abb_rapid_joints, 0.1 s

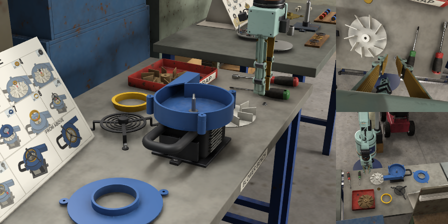R joints 34 33 132 -1 15 -3, 491 -309 73, 0 0 -100, -50 -87 0, 34. Torso joints 104. Base. Camera 817 1106 603, -3 -92 -40, -100 3 0
MoveAbsJ [33.7,32.9,132.0,-1.0,15.2,-2.7], vmax, fine, tool0;
g_MoveTo 33.9;
Set_torso [103.7];
Set_base [0.0,0.0,0.0];

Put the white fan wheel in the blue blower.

MoveAbsJ [29.6,33.5,129.5,-0.5,17.2,0.8], vmax, fine, tool0;
g_MoveTo 44.2;
Set_base [-0.1,0.1,0.0];
